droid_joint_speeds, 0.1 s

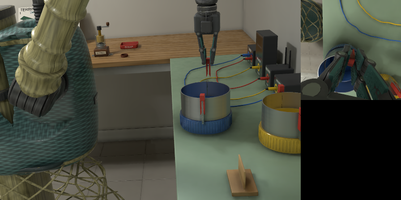R joints 149 24 49 112 -42 -69 -24, 607 -37 200, 0 0 -100, 99 -15 0, 13. Torso joints 449. Camera 516 -1275 537, -9 93 -36, 100 6 -8

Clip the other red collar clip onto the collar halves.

[0.02, 0.07, -0.05, 0.10, -0.05, 0.06, 0.00, 1.00, 0.000]
